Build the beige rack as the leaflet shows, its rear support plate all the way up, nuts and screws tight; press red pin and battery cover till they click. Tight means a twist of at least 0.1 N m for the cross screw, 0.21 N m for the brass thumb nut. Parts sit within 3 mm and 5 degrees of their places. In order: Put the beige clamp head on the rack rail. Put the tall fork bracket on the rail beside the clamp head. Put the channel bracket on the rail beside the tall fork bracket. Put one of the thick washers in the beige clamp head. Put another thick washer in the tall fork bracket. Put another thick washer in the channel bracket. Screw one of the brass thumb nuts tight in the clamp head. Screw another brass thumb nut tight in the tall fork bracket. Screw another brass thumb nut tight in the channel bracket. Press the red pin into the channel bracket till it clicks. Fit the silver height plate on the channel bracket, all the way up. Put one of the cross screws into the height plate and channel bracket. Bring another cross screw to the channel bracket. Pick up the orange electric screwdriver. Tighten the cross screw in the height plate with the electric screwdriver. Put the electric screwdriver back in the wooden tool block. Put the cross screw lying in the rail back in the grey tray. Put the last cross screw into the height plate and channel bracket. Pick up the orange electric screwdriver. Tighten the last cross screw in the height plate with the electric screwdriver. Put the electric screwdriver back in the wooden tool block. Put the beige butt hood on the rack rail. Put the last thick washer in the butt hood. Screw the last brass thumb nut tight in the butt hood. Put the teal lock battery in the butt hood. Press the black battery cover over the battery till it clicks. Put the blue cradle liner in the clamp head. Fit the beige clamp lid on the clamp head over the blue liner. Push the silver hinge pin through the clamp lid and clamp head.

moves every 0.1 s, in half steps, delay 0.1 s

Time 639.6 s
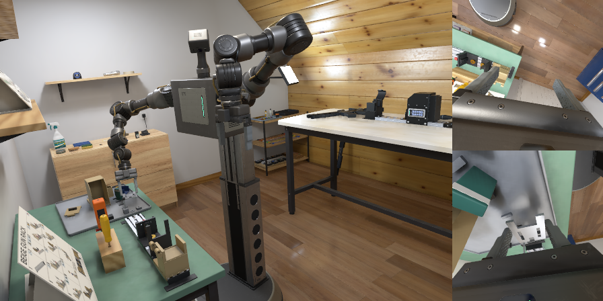C515 R357653634515590458590506544067e338554713 L502564489500600500567500426110e556483518

R528436438470430526500e489478479
R527452439470432526500e490488475
R527460439469432528500e490494470
R527462439468434530500e491500469
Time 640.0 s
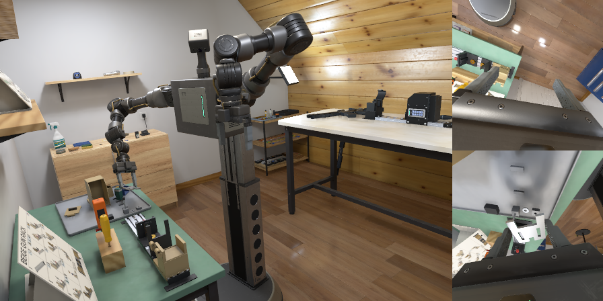C515 R362640622521584450559529575067e336549710 L502564489500600500567500426110e556483518

R527464439467434531500
R527466439466436533500
R527470439465438535500
R527478439462440535500
